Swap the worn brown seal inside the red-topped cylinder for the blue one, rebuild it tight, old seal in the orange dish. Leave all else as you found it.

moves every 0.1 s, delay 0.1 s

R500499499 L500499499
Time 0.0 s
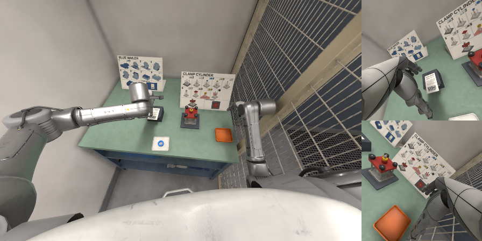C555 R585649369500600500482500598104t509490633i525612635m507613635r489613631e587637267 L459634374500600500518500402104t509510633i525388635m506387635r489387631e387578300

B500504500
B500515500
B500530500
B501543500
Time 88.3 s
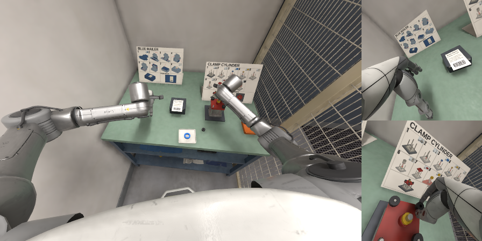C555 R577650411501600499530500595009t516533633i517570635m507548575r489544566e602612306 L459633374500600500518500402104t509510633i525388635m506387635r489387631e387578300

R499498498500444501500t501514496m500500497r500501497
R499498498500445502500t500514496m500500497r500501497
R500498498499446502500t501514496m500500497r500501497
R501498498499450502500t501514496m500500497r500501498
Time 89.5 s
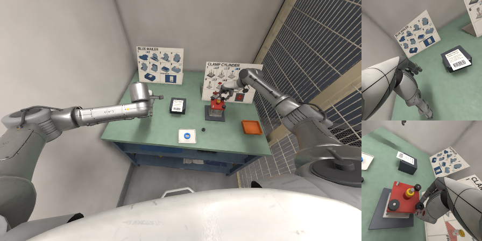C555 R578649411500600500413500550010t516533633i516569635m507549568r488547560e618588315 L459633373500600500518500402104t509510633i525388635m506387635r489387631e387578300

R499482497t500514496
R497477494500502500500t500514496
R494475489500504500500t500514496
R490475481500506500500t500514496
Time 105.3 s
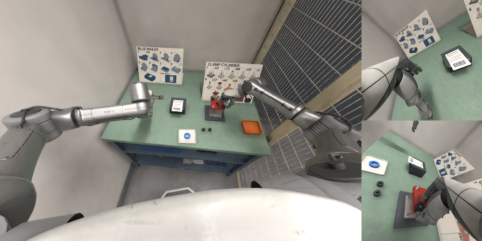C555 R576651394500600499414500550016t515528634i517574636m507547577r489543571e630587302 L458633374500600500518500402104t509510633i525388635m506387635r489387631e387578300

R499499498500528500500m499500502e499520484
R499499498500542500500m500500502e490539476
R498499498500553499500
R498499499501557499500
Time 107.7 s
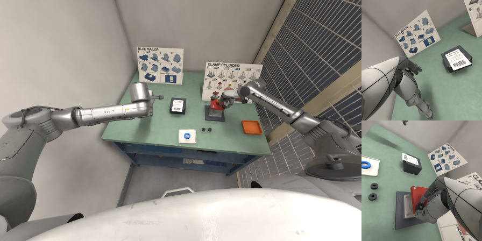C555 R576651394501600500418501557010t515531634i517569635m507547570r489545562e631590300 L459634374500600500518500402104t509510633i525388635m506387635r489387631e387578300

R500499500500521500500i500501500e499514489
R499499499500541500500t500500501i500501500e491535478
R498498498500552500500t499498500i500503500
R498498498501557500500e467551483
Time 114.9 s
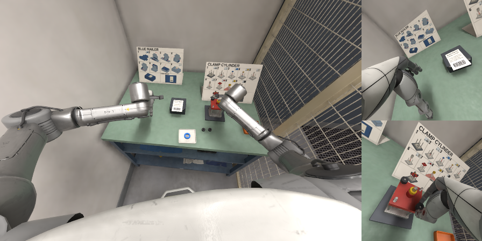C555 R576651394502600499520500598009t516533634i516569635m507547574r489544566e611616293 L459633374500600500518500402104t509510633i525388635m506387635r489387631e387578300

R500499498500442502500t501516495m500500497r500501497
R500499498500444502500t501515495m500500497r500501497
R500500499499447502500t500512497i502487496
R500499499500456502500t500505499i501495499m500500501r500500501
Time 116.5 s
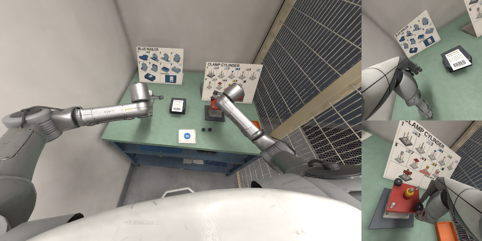C555 R576650394498600500557501582012t515530634i517571636m507547579r489544571e605620293 L459634374500600500518500402104t509510633i525388635m506387635r489387631e387578300

R498499499499534498500t500502500i500496499
R499499498499509498500t501509497i501490497m500500498r500500498
R499499498499485498500t501515495i502484495m500500496r500500497
R500499498500464499500t501515495i503482494r500500497e537493485
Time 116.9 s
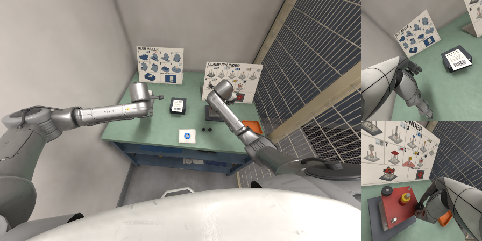C555 R576650393500600500580500560010t516532634i516569635m507547579r489544570e591622299 L459634373500600500518500402104t509510633i525388635m506387635r489387631e388578299

R500499498500450500500t501515496m500500497r500500497
R500499497500444500500t501515496m500500497r500500497
R500499498499442501500t501515496m500500497r500500497
R500499498499442501500t501515496m500500497r500501497
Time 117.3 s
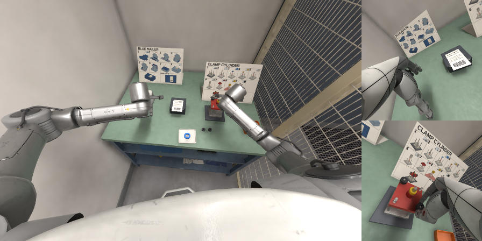C555 R576650394501600500522500598009t516533633i517569635m507547574r489544566e609618293 L459633374500600500518500402104t509510633i525388635m506387635r489387631e387578300

R500499498500443502500t501515496m500500497r500501497
R501499498500442502500t501515496i502484495m500500497r500501497
R501499499500444502500t501512496i502487496
R502498499500454502500t500505499i500495499m500500501r500500501
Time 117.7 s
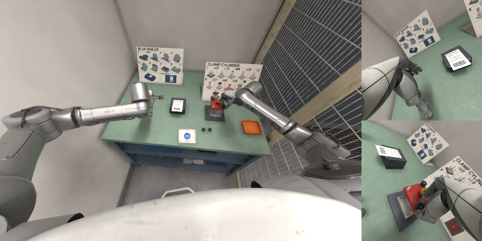C555 R576651394502600500442501581009t516533634i517568635m507548570r489545562e628600294 L458633374500600500518500402104t509510633i525388635m506387635r489387631e387578300

R501498500500467502500t500499500i500501500m500500502
R500498500500491501500
R500499500500515501500
R500499499500535500500t500500499i500501500
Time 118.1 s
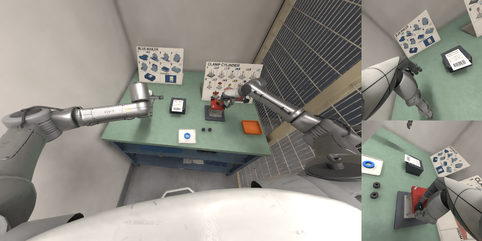C555 R576650393501600500419500559012t515530634i517570635m507547572r489545563e631590300 L459634374500600500518500402104t509510633i525388635m506387635r489387631e387578300

R499498498500547500500t500498500i500502500e490533480
R498498498501553500500
R498499499501556500500t500499500
R498499500501557499500
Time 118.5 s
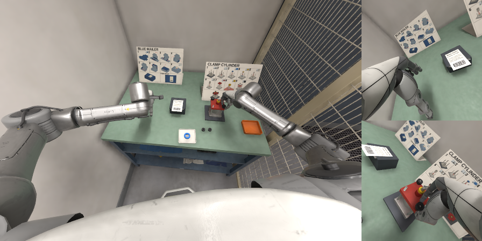C555 R576650394499600499475501597015t515529634i517573635m507548572r489545563e627601292 L458633374500600500518500402104t509510633i525388635m506387635r489387631e387578300

R498499501501558498500t500500501i499500500m500500508r500498508
R499499500500558498500t500503501i499497500
R498499499500557498500i500496500m500500506
R498499499500548498500i500495500e448511527
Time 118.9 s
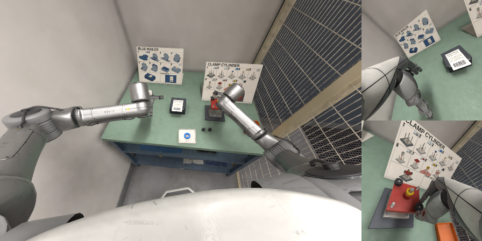C555 R577650394498600500556501583013t515530635i516571635m507547579r489543570e608618294 L459633374500600500518500402104t509510633i525388635m506387635r489387631e387578300

R498498499499535498500t500504499i500498500
R498499498499511498500t501510497i501492497m500500498r500501498
R499499498499487499500t501517495i502486495m500500496r500500497
R500499498499466499500t501516495i502483494r500500497
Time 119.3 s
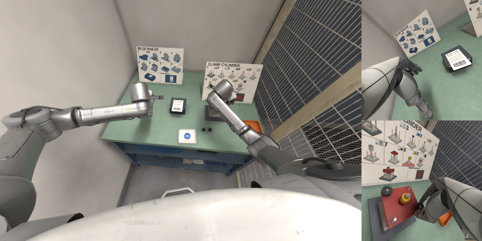C555 R576650393500600500581500559009t516533634i516570635m507547579r489544570e593621300 L459634373500600500518500402104t509510633i525388635m506387635r489387631e388578299

R500499498500451500500t501516495i503484495m500500497r500500497e549485481
R500499499500444500500t501515495m500500497r500500497
R500499499500443501500t501515495m500500497r500500497
R499499499500442501500t501515496m500500497r500501497
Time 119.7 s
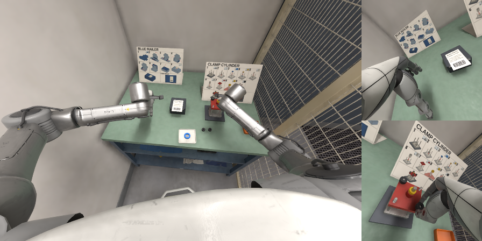C555 R576650394501600499524500597009t516533634i517569635m507547574r489543566e611616294 L459633374500600500518500402104t509510633i525388635m506387635r489387631e387578300

R499499498500442502500t501516495m500500497r500501497
R499499499500443502500t501516495m500500497r500501497
R500499499499445502500t501514496i502486496
R500498499499454502500t501506499i501494499m500500499r500500501
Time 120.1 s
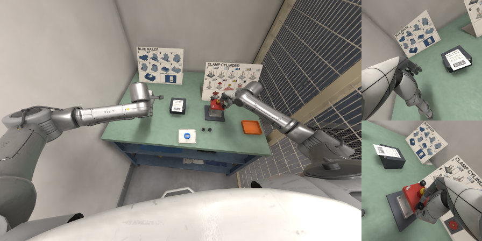C555 R576651394502600500444501583009t516533634i517569635m507547571r489545562e629598294 L458633374500600500518500402104t509510633i525388635m506387635r489387631e387578300

R500498499500464502500t500501500i500501500m500500502
R499498499500477502500t500499500
Ri500501500
Rt500499500
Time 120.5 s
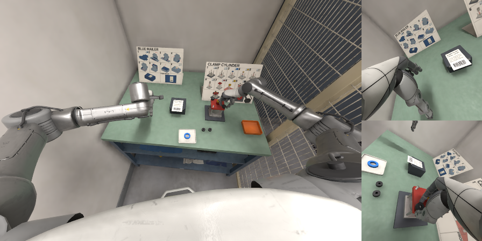C555 R576650393500600500414500550012t515531634i517571635m507547572r489545563e631587302 L459634374500600500518500402104t509510633i525388635m506387635r489387631e387578300

Rt500499500i500502500
Rt500499500
R499499499500508500500
R499499499500520500500t500498500m500500503r500499504
R499499498500534499500m500500504e496529480
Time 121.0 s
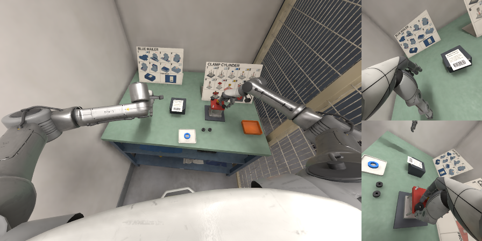C555 R576650394500600500416500554014t515530634i517573635m507547572r489545563e631587301 L458633374500600500518500402104t509510633i525388635m506387635r489387631e387578300

R498498498501547499500t500498500m500500502r500499504e485547475
R498499498501555500500i500501500m500500502r500500503
R498498500501557500500i499501500m499499503r500500503
R499500500501558499500m499499503r500500503
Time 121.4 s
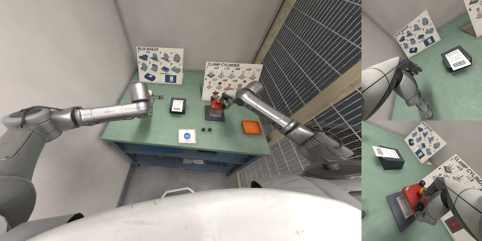C555 R576650393499600499463501593016t515528634i517573635m507547576r489543568e627602292 L458633374500600500518500402104t509510633i525388635m506387635r489387631e387578300

R499500500501558498500m500500503
R499499500500557498500t501503500i500497500m500501502
R498498499500557498500t501504500i500496500
R498499498500550498500i500496500
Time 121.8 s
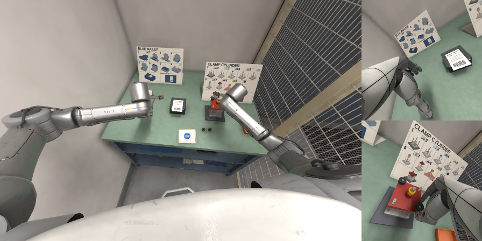C555 R576650394498600500544501590015t515528634i516574635m507546579r489543571e607618294 L459633374500600500518500402104t509510633i525388635m506387635r489387631e387578300

R498499498500537497500t500499500i500496500
R499499499499514498500i500496500e484498513
R499499499499490498500t500504499i500495499
R500499498499468499500t501512497i502489496m500500497r500500497
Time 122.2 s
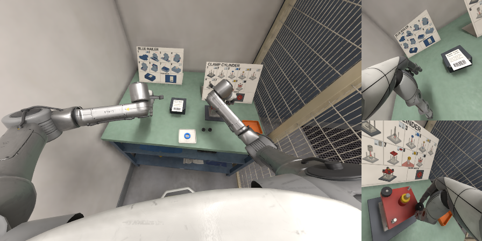C555 R576650394499600500583500556013t515529634i516571636m507547580r489543571e592622300 L459634374500600500518500402104t509510633i525388635m506387635r489387631e388578300

R500499498500452500500t502517496i503484495e548488480
R500499498500444501500t501515496m500500496r500500497
R500499498500443501500t501515496m500500497r500500497
R500499498500443501500t501514496i502485495m500500497r500500497
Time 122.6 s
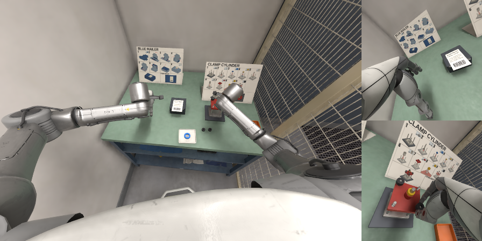C555 R576650394501600499535500594009t516533634i517569635m507547577r489543568e610617293 L459633374500600500518500402104t509510633i525388635m506387635r489387631e387578300

R500499498500442501500t501514496m500500497r500500497
R500499498500444502500t501514496m500500497r500501497
R501499499500445502500t501514496i502486496
R501499499500453502500t501507498i501493498r500500499
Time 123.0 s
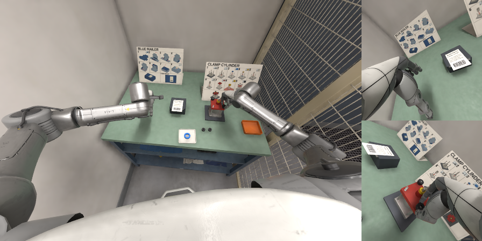C555 R576650394502600499454501589009t516533634i517568635m507547573r489544564e628600294 L458633374500600500518500402104t509510633i525388635m506387635r489387631e387578300

R501498500500463502500t500500499i500501500m500500502r500499502
R500498500500484502500t500499500m500500502
R500499500499508501500
R499499499499530500500t500500501i500501500e495525484
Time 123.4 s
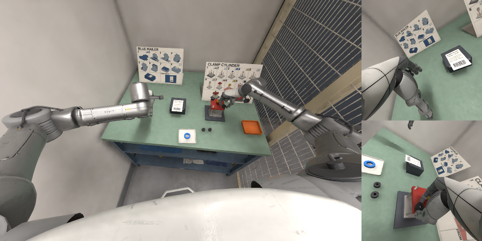C555 R576650394500600500417500555012t515531633i517570635m507547573r489543565e631588301 L459634374500600500518500402104t509510633i525388635m506387635r489387631e387578300

R498498498500546500500t500499500i500501500e486544476
R498498498501554500500i500501500
R498498499502557499500
R499499500501558499500
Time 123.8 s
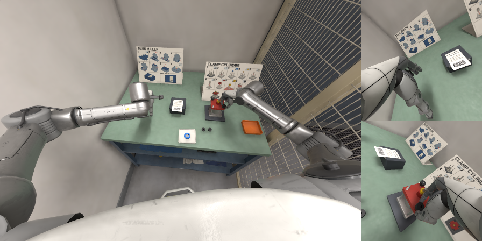C555 R576650394499600498461501592014t515530634i517572635m507547574r489543565e627602292 L458633374500600500518500402104t509510633i525388635m506387635r489387631e387577300

R499499500501558499500t500499500i499501500m500500503r500500502
R499500500500558498500t500502500i499498500m500500507r500500506
R498499500500557498500t500503500i499497500m500500506
R498499499500550498500i500496500
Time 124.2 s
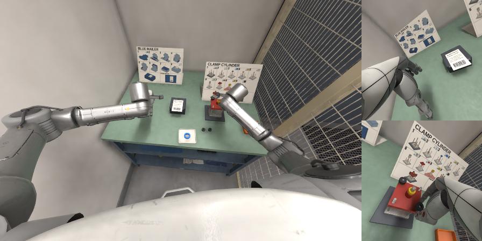C555 R576650394498600500543501590014t515529634i517572635m507547577r489543568e607618293 L459633374500600500518500402104t509510633i525388635m506387635r489387631e387577300

R498498498500539498500t500499500i500496500
R498499498499517498500t500504499i500496499m500500499
R499499499499491498500t501511498i502490497m500500497r500500497
R500499498499469499500t501516496i503484495m500500496e532493488
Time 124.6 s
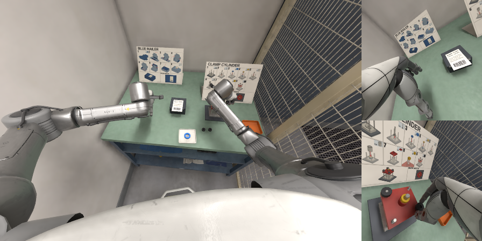C555 R576650393499600501583501555012t515530634i516570636m507547580r489543571e591622300 L459633374500600500518500402104t509510633i525388635m506387635r489387631e388577300

R500499498500454500500t501515496r500500497
R500499498500445500500t501515496i502483495m500500497r500500497
R500499498500443500500t501515496m500500497r500500497e555473484
R500499498500443501500t501515496m500500497r500500497
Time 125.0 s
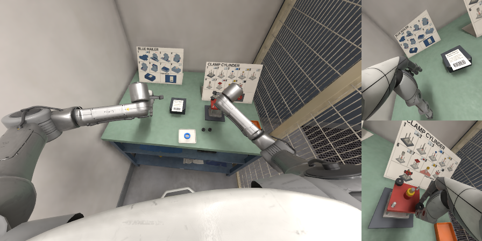C555 R576650394501600499537500593009t516533634i517569635m507547576r489543567e608618293 L459633374500600500518500402104t509510633i525388635m506387635r489387631e387578300

R500499498500442502500t501515496m500500497r500501497
R500499498500442502500t501515496m500500497r500501497
R500500499499443502500t501515496i502485495
R501500499499451502500t500507498i501493498e510462526
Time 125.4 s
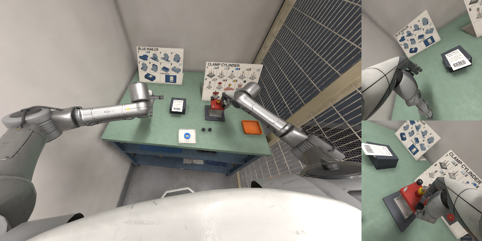C555 R576650394502600500456501590009t516533634i516568635m507547572r489544563e628601293 L458633374500600500518500402104t509510633i525388635m506387635r489387631e387578300

R500499499500462502500t500500499i500501500m500500502r500499502
R500499499500483502500t500499500
R500499500500508501500
R500498499500530500500t500499500i500501500
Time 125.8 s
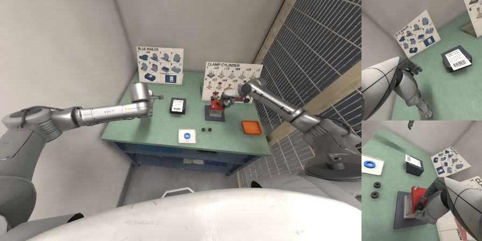C555 R576650393500600500417500555011t515531634i516570635m507547573r489543564e631590300 L459634374500600500518500402104t509510633i525388635m506387635r489387631e387578300

R498498498500544500500i500501500
R497498498501552500500t500497500i500503500e481542481
R497498499501556500500t500498500
R499499500501557499500m500500501r500500501
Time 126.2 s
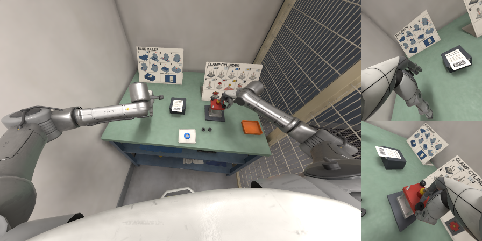C555 R576650394500600499469501595015t515529634i516573635m507547573r489543564e625605292 L458633374500600500518500402104t509510633i525388635m506387635r489387631e387578300

R499499500501558499500t500499500m500499503r500500504
R498499500501558498500t500502501i500496500m499500507r500500507
R498498500500557498500t501503501i500495500
R498499499500551498500t501504500i500495500e445514528
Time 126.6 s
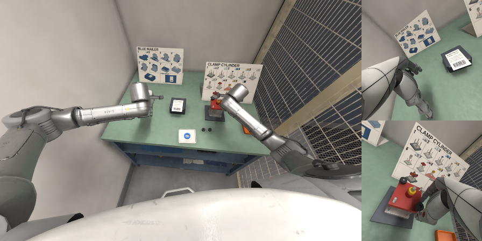C555 R576650394498600500541501591015t515528634i516573636m507546577r489543569e609617293 L459633374500600500518500402104t509510633i525388635m506387635r489387631e387578300

R498499499499540498500t500502499i500498499m500500501
Rt501507498i501493498m500500499r500500499
R499498498499495498500t501513496i502487496m500500496r500500497
R500498498500471499500t501517496i502482495r500500497
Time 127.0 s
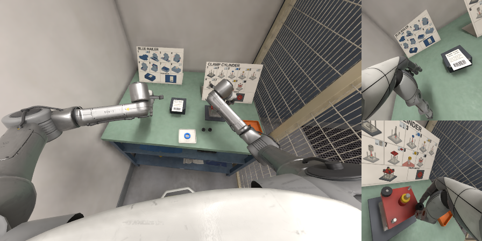C555 R576650394499600500583501556011t515532634i517570635m507547580r489543571e593621301 L459633374500600500518500402104t509510633i525388635m506387635r489387631e388578300

R500499498500454500500t501516496m500500497r500500497e547488481
R500499498500446500500t501515496m500500497r500500497
R500499497500443500500t501516495m500500497r500500497
R500499498500442501500t501515495m500500497r500500497
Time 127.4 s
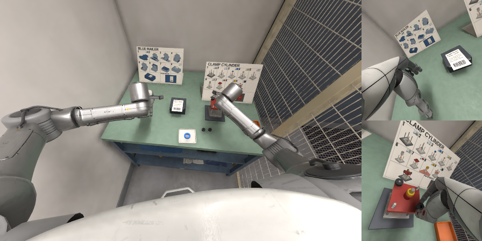C555 R576650394501600500540500592009t516533634i516569635m507547575r489543567e609616294 L459633374500600500518500402104t509510633i525388635m506387635r489387631e387577300

R500499498500442502500t501515495m500500497r500501497
R501499498500443502500t501515495m500500497r500501497
R501499499500445502500t501515496m500500497r500501497
R501499499500450502500t500509498i501491497m500500499r500500499
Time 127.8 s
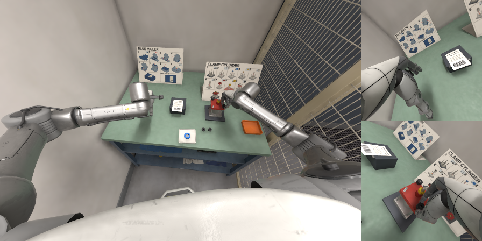C555 R576650394501600500458501591009t516533634i516569635m507547571r489544563e628600293 L458633374500600500518500402104t509510633i525388635m506387635r489387631e387578300

R501498500500460501500t500501500i500499500m500500502r500499502
R501498500500474501500t500500499i500501500m500500502
R500498500499487501500t500500499i500501500
Rt500500499
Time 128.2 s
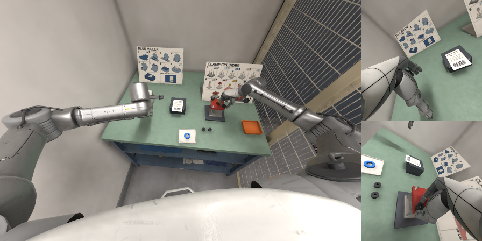C555 R576650393501600500415501553011t515531634i516570636m507547571r489544564e632587302 L459633374500600500518500402104t509510633i525388635m506387635r489387631e387578300

Rt500499500i500501500
Rt500497501i500503500
R499498499500505500500
R499499499500516500500i500502500m500500502r500500501
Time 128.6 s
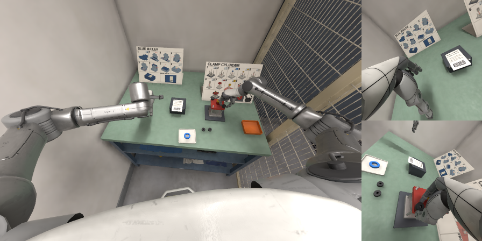C555 R576650393500600499413500550014t515529634i516572636m507547572r489544564e631586302 L458633374500600500518500402104t509510633i525388635m506387635r489387631e387577300

R499499499501530500500m500500505r500500504e498523482
R499499498501544500500m500500506r500500505e489541475
R498499497501554500500m500500505r500500505
R498499498501557499500
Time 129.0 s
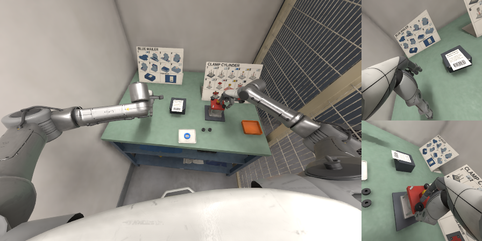C555 R576650394500600499440501580017t515528634i516574636m507547576r489543568e630595295 L458633374500600500518500402104t509510633i525388635m506387635r489387631e387578300

R498499500501558499500m500500502r500500502
R498499501501558499500
R499499500501558498500t501503500i500496500
R499499499500558498500t501505500i500495500
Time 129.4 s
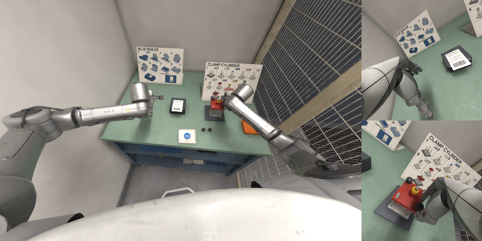C555 R576650394498600499519501598017t515528634i517574636m507547579r489543571e615614292 L458634374500600500518500402104t509510633i525388635m506387635r489387631e387578300

R498499498500552498500i500494500
R498499498499541498500t500501500i500498500
R498499499499522498500t500506498i500494498m500500499r500500499
R499499499499497498500t501512497i502487496m500500497r500500497e503497504
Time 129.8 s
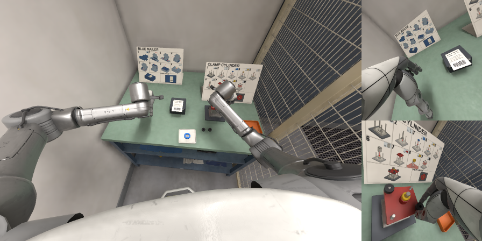C555 R576650394498600500580501560012t515531634i516570636m507547580r489543571e593622299 L459634374500600500518500402104t509510633i525388635m506387635r489387631e388578300

R500499498500474498500t501516495i503483494m500500496r500500497
R501499498500456500500t501514496r500500497
R500499498500447500500t501516496i502483495m500500497r500500497e553482479
R499499498500443501500t501516495i502484495m500500497r500500497
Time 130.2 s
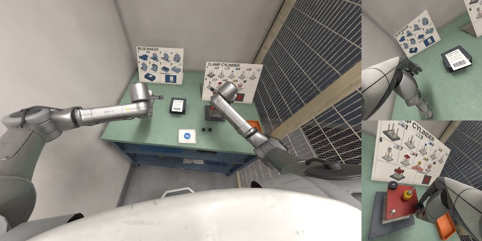C555 R576650394500600499559500581009t516532634i517568635m507547576r489543568e602620296 L459633374500600500518500402104t509510633i525388635m506387635r489387631e387578300

R499499498500442501500t501516495m500500497r500501497
R500499498500443502500t501516496m500500497r500501497
R500499498500444502500t501515496m500500497r500501497
R500499499500444502500t501515496m500500497r500501497
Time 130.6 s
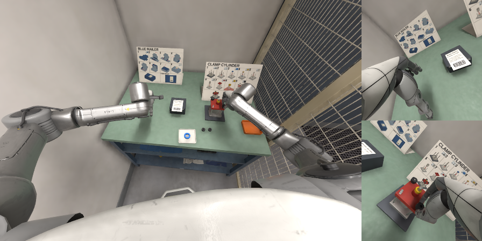C555 R576650394502600499470501595009t516533634i516569635m507547572r489545563e627601293 L458633374500600500518500402104t509510633i525388635m506387635r489387631e387578300

R500499499500449502500t501510497i502490497m500500499r500500499
R500499499500459502500t500502500i500499500m500500501r500500501
R500499499500476502500t500500499i500501500m500500502r500499502
R499499499499501501500t500499500
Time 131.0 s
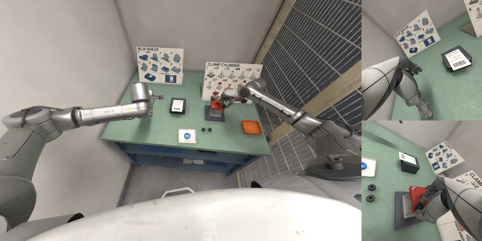C555 R576650394501600500420501560010t516532634i517569635m507547570r489545562e631588300 L458633374500600500518500402104t509510633i525388635m506387635r489387631e387578300

R499499499499524500500i500501500r500500501e496519488
R498498498500542500500t500499500i500501500e489540477
R498498498501553500500t500498500i500503500
R498498499501557500500t500498500
